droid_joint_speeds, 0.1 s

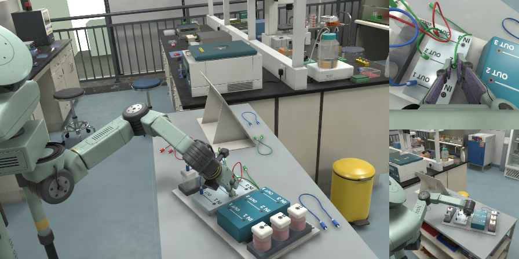R joints -41 104 88 109 112 101 -110, 786 -10 76, 44 44 -78, 71 -71 1, 11. Torso joints 618. Base. Camera 584 -1003 750, 9 91 -41, 99 -14 -8

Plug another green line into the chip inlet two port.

[0.04, -0.03, 0.09, 0.00, 0.04, 0.02, -0.03, 0.95, -0.001, 0.000, 0.000, 0.00]
